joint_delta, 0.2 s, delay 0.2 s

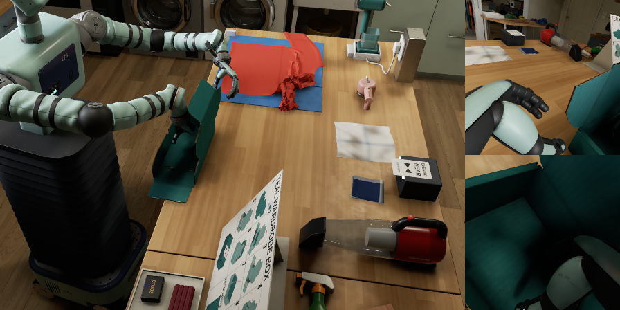R joints 94 20 -89 77 103 -79 86, 479 64 928, -37 -10 -93, 89 26 -38, 58, tips 12 3 105, 18 73 106, 4 75 105. L joints 32 55 -9 89 117 -74 48, 537 271 1021, -13 -79 -60, -99 8 10, 41, tips 13 -13 104, 18 -66 105, 4 -66 105. Torso joints 277. Base. Camera 1010 -1021 1966, -23 70 -67, 94 33 2

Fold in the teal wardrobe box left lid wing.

R492491498484512495486509t500500500i501513498m500505500 L539467497470447537470500t500500500i500500500m500500500 B500500500
